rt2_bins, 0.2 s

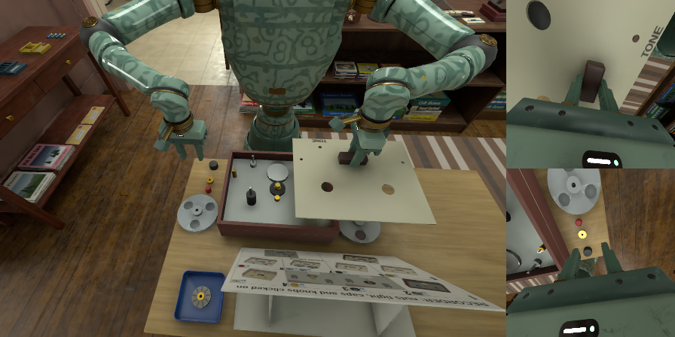R 453 -242 149, 0 0 -100, 0 -100 0, 40. L 457 211 180, 0 0 -100, -100 -1 0, 30. Base. Camera 877 -11 671, -59 -7 -80, -9 100 -3

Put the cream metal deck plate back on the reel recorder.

0 128 128 128 128 128 128 163 128 88 128 128 128 128 219 128 128 128
